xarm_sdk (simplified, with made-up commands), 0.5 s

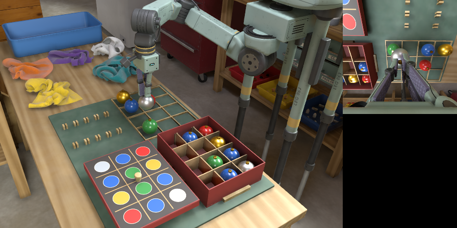R 645 -83 169, 0 -1 -100, 1 -100 1, 8. Base. Camera 1076 775 751, -43 -69 -58, -86 52 2
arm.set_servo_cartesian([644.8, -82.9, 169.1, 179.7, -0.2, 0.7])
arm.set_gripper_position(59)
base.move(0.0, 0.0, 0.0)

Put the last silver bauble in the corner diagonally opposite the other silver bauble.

arm.set_servo_cartesian([637.6, 43.7, 170.0, 179.8, 0.0, 0.7])
base.move(0.0, 0.1, 0.0)
